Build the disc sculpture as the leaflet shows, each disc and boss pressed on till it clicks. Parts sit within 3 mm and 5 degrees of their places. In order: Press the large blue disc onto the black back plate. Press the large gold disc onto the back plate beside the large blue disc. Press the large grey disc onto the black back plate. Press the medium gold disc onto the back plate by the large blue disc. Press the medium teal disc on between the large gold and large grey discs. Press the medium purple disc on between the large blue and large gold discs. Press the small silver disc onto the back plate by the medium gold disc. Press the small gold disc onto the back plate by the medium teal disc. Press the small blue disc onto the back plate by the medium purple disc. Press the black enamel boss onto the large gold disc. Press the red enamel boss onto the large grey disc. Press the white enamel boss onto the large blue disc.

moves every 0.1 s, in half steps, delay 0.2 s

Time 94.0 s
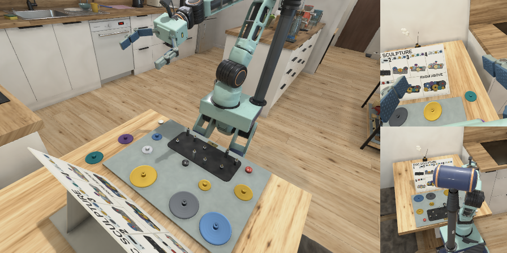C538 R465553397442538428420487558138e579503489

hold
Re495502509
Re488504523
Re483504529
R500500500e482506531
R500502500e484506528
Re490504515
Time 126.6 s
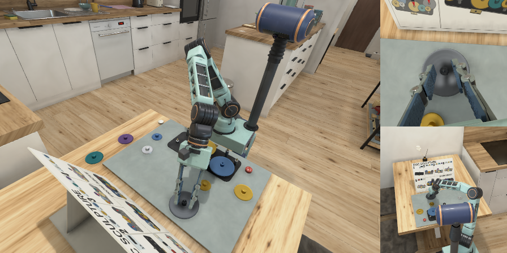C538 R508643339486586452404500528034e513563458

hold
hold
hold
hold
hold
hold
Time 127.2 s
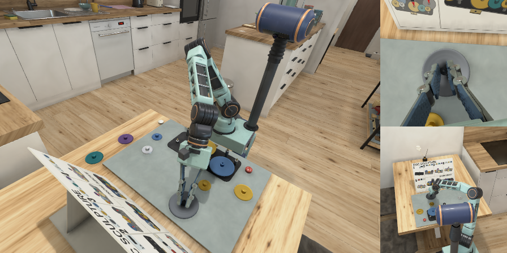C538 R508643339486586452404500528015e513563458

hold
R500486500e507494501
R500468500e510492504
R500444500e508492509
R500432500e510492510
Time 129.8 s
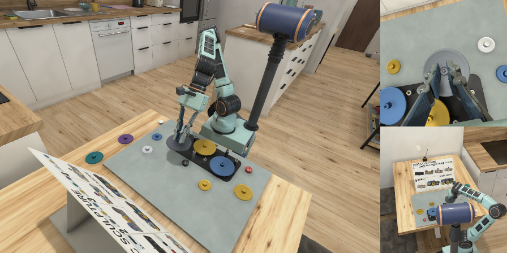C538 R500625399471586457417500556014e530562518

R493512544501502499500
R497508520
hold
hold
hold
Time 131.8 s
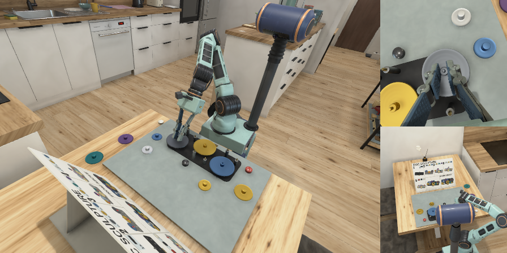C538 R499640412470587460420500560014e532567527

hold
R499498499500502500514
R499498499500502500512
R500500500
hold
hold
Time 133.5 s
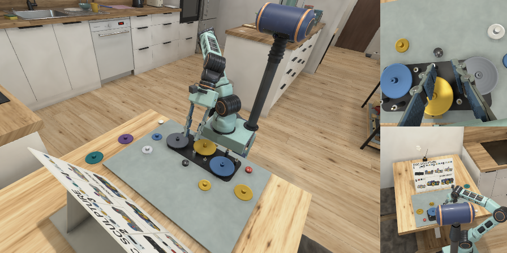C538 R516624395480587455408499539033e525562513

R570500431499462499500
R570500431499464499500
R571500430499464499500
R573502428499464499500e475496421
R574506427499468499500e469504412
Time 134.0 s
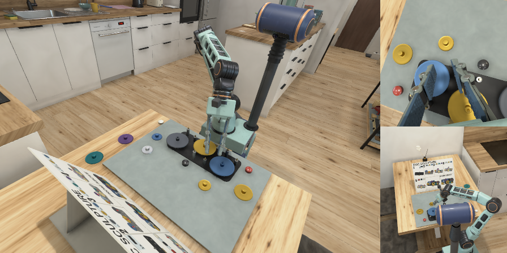C538 R536624375497587452400499505033e521557494

R574510427500470500500e472510406
R571520433500474500500e479512408
R560532441499482499500e493506422
R538536459497490500500
R519534482
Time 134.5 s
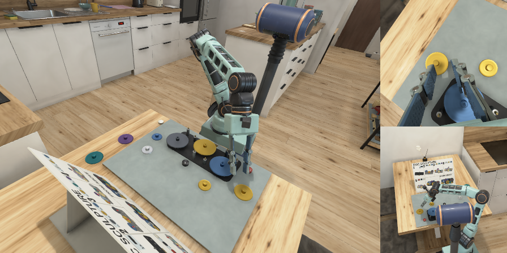C538 R557628357511588454403500477033e517559469

R506520494
hold
hold
hold
R499512501
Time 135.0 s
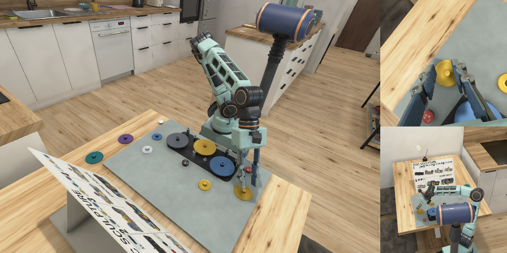C538 R561633353512587453403500475033e518558465

R497524503
R499534501
R499540501
R500534500
R500524500
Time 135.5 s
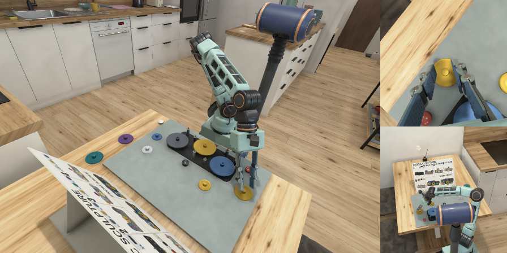C538 R560639353512587453403500475033e517559464

R500512500
hold
hold
R500500500500500500466
hold
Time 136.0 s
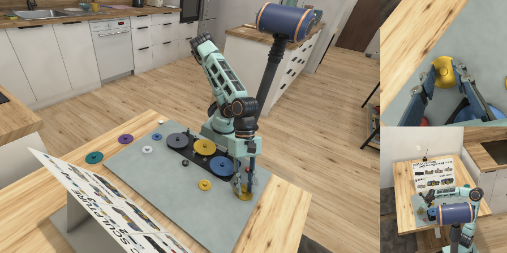C538 R560643353512587453403500475033e518559464

hold
hold
hold
hold
hold
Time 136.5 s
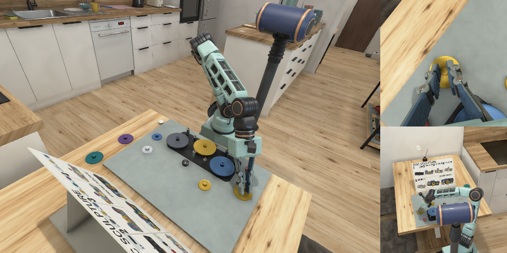C538 R560643353512587453403500475015e518559463

hold
R499484501
R499468501
R500448500
R501434499
R500442500
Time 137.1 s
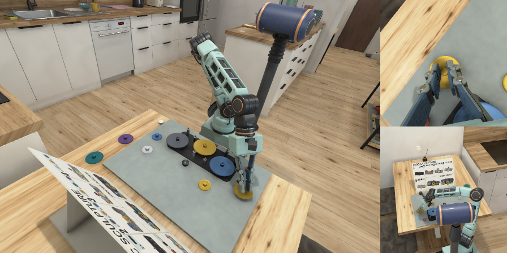C538 R560639353512587453403500475015e517559465

R500462500
R500480500
hold
hold
hold
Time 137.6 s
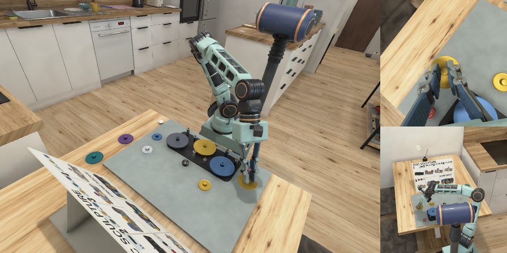C538 R560627353512587453403500475015e517559467

R500500517
R500500540
R495500569
R494500590501498499500
R495500600
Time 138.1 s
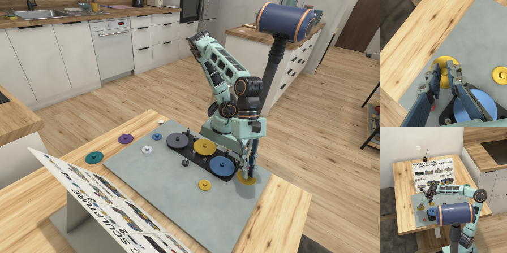C538 R560627361512587452403499475015e515559475

R495502595
R495502575503498500500
R498502552
R500502525
R501500507
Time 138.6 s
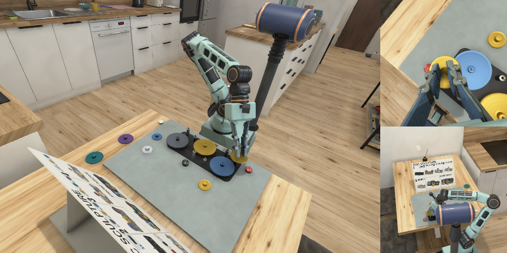C538 R558628384512587452403500474015e508566495

hold
hold
R500512500
R501524501
R501528501
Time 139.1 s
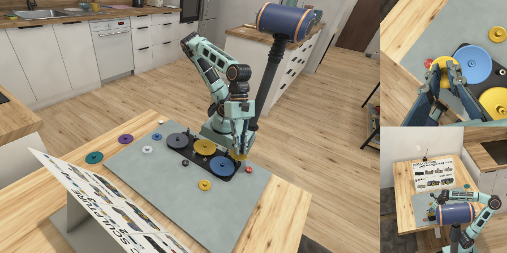C538 R558629384513588453404500474015e508566495

R501526501e496504499
R500524500
R500520500
R500518500
R500516500
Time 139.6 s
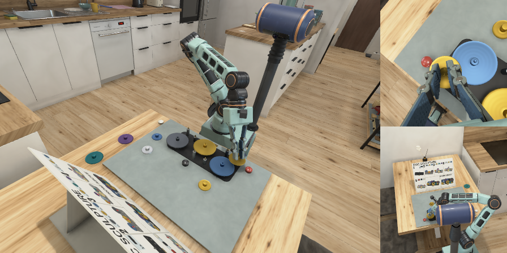C538 R558636385513587453404500474015e507567494

hold
hold
R499506499
R499500499
R500498500
hold
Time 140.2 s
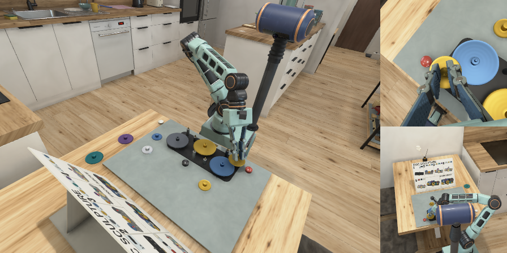C538 R559636385513587453404500474015e507567495

hold
R499498499500500500514
R499498499500500500512
R500500500
hold
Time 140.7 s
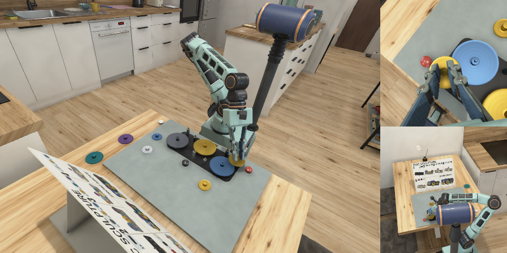C538 R558636384513587453404500474026e507567494

hold
hold
R497482500
R487466501
R456462501500506500500
R422468501500512500507
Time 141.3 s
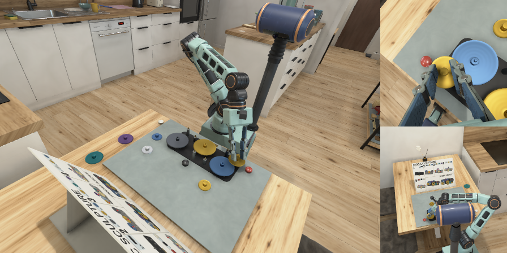C538 R558633385513587453404500474027e507567495

R401478499500516500500e484522530
R394490501500520500500
R391498501500522500500
R391500501501526501500
R391500501501528501500
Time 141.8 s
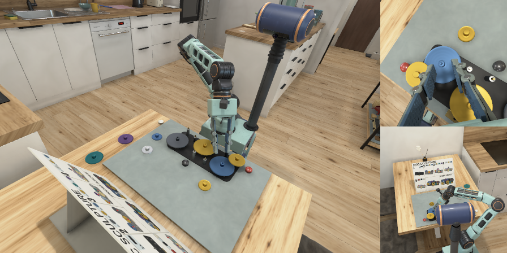C538 R534627385507587452401501487034e504572503

R393500502500528503500e508500514
R390500502500530503500e507496510
R391500501499532501500e511490503
R391500501499534501500e513486496
R390500502501534501500
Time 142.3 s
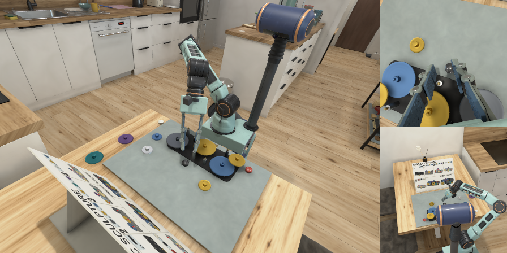C538 R504627385494588452401501513034e506572506

R390500502501534501500
R393500502500532503500
R393500502500532503500
R394500501500532503500
R394500501499530501500
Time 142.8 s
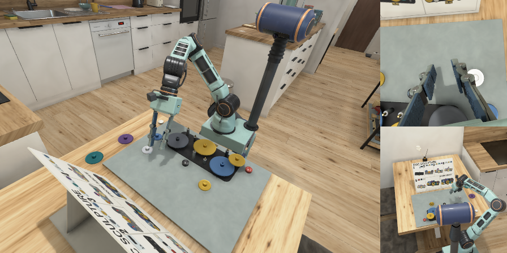C538 R474627385480588456410501543034e507569501

R393500502499528501500
R390500502500528503500
R393500499500526503500
R393504499500524503500
R397512501500520503500
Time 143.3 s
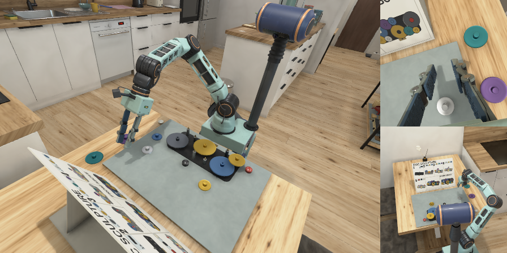C538 R444627385469588464425501566034e501571490

R401522499500516503500
R409534499500512503500
R441538497
R472534497499502501500
R492520497
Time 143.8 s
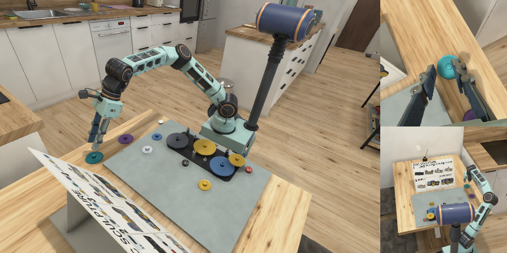C538 R417633386464588469436500577034e491581480

hold
hold
hold
R507510499500502500500
R513522496500504500500
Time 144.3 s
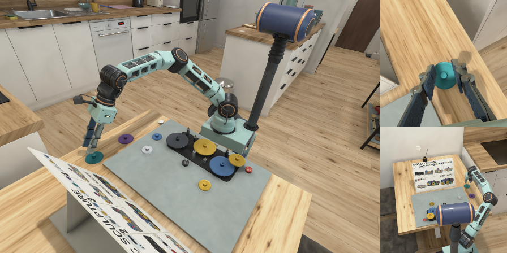C538 R415636385463588469436500577034e490582481

R511534494500504500500
R507540499500504500500e503498500
R503536500
R501522499
R500512500
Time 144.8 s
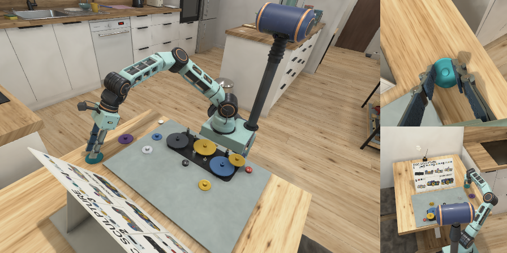C538 R418644385462588470439500579034e490582481

hold
R501504499500500500500
R501504499500500500466
hold
hold
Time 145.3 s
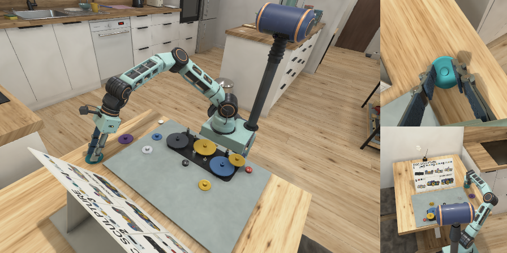C538 R418646385461587470439500579034e490582481

hold
R499502501
hold
hold
hold
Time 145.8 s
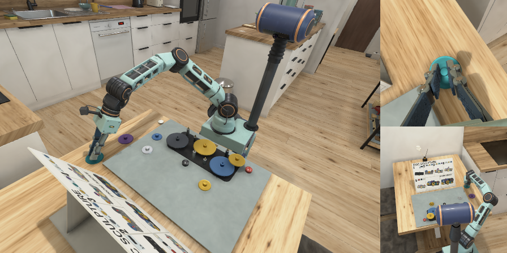C538 R418646385461587470439500579014e490582481

R500484500
R500462500
R500434500
R500422500
R501432499
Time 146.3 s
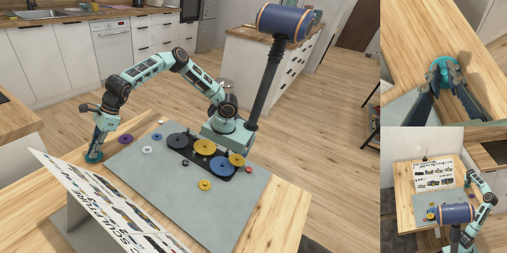C538 R418641385462587470439500579014e491581481

R499452499
R499474499
R500492500
hold
hold
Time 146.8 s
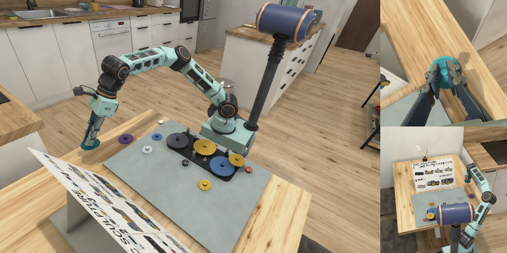C538 R418627385462587470439500579014e492579479

R508492503
R521484507
R549484516500498500500e532466530
R576492523500496500500
R592494527500494500500
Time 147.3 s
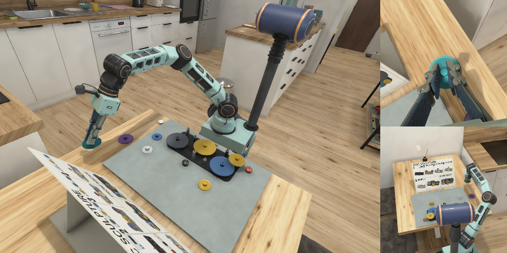C538 R421625386461587470439500579014e496575482

R593498529500490497500
R596500529501488496500
R597498530500488497500
R597498527500486497500
R596500529500486497500
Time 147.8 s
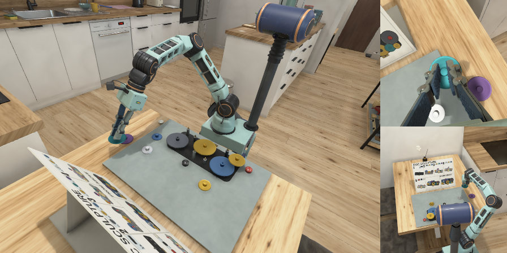C538 R447625394463587467433500574014e511565499

R599500529501486499500
R597498528501486499500
R599498529501484496500
R597498530501484496500
R597498530500486497500e515522555
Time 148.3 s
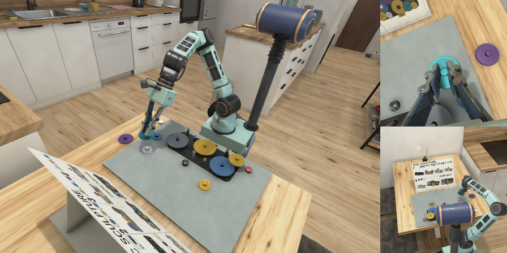C538 R473625402467587463424499565014e523564514

R599498529500486497500e512526552
R596500529500488497500e511526545
R597500528501488499500e510526541
R595502527501490499500e508522537
R585506526500494497500e507520530
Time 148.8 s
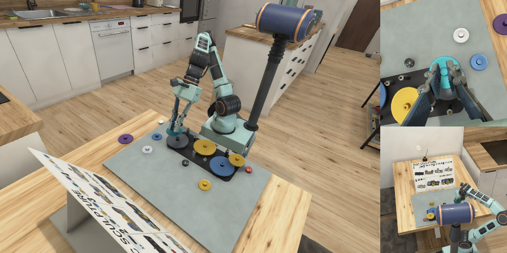C538 R500625411473587459417500555014e528570528

R564510519500496497500
R541512510
R520506506
hold
R500498500
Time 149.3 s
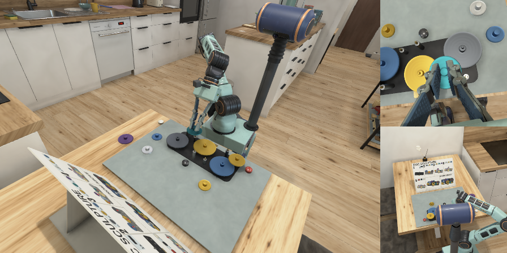C538 R517628416474587459414500552014e530573533

hold
hold
hold
R500512500
R501526499
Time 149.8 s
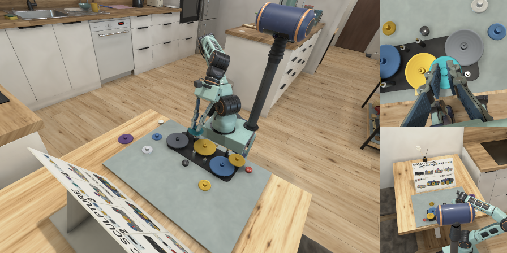C538 R517628416475587458414500552014e529573533

R501530499
R500528500
R501524501
R501518501
R500516500
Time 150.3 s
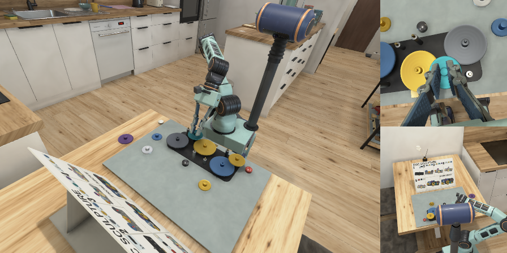C538 R517635416475587458414500552014e530573533

R499516499
R500514500
hold
hold
R499506499
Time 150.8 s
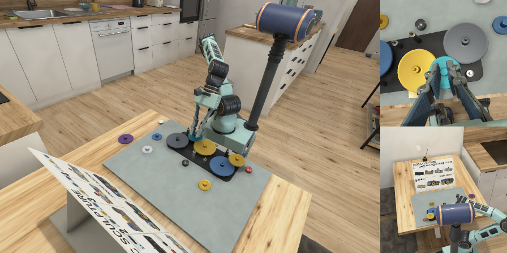C538 R518636416474587458414500551014e531573533

R499500499e493504499
Re493504499
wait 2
R499498499499500499514
R499498499499500499513
hold
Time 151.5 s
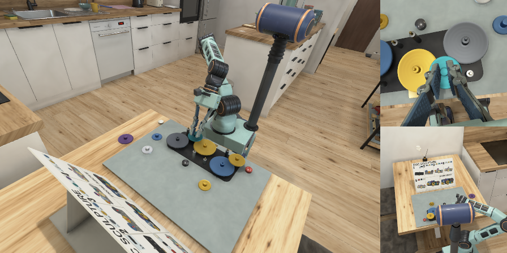C538 R518636416475587458414500551014e530574533

hold
hold
hold
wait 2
R499484501
R490468501500502500500
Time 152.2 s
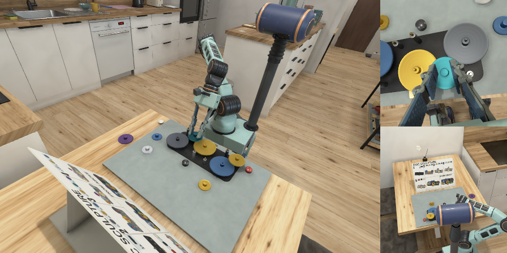C538 R517636416475587458414500551027e530574533

R460464500500504500500
R428468501501506501507
R407478502500510500500e492494489
R400488501499514501500e492490486
R394496501500518503500e494486480
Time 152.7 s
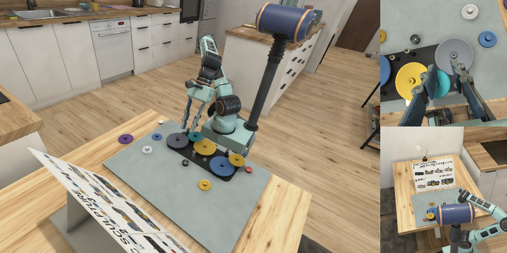C538 R504628416474588459417501555034e529573532

R395498502500520503500e495484475
R394500504500520503500
R395500502500520503500
R394500501499520504500
R395502502499518504500
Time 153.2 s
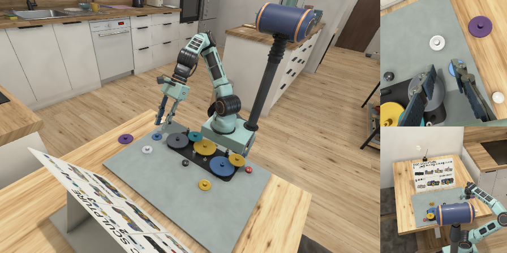C538 R472627416466587465429501570034e526569525

R397506504500518503500e471494464
R397512501500516503500e463500466
R402522501497514503500
R417530501499510504500
R442536501500506503500
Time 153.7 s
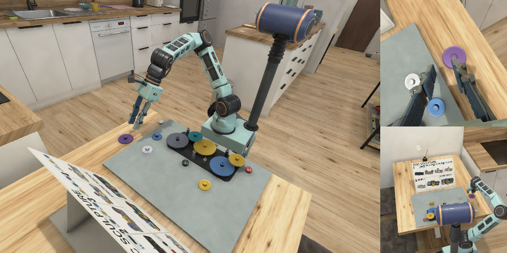C538 R447630417462587469439501579034e517568515

R473534498
R492520500
hold
hold
hold
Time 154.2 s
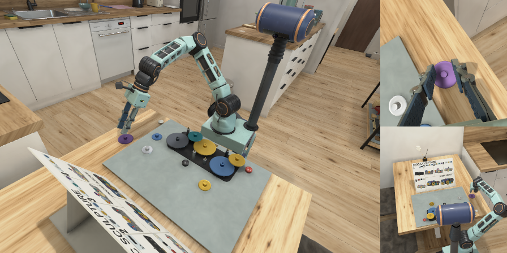C538 R439637417460587470441500580034e512570513

R506510497
R509522494
R506534494
R506540497
R503534500
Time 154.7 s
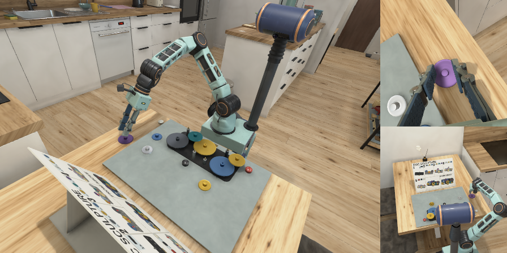C538 R440641416460587470441500580034e512570512

R503524500
R500512500
hold
hold
R500502500500500500466
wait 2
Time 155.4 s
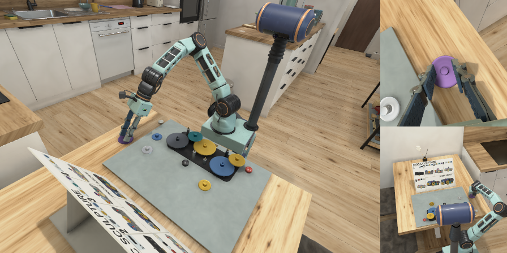C538 R441646416460586470441500580034e512570512

hold
hold
hold
hold
hold
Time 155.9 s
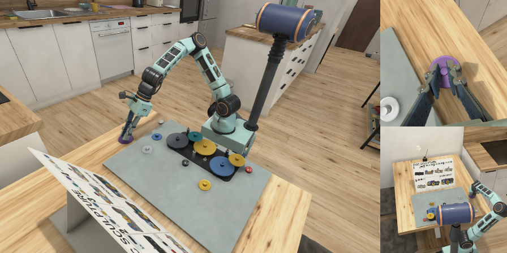C538 R441646416460586470441500580014e512570512

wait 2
R500484500
R500462500
R500436500
R497422500
R500432500
